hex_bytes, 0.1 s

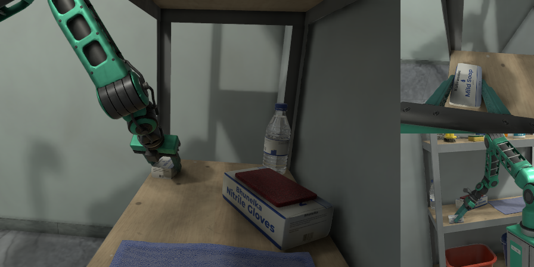R -96 325 813, 15 72 68, 98 -1 -21, 68. Camera 347, 1 25 97, 100 -4 0

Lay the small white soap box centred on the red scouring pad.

81E7F97DD7E880280F7C2
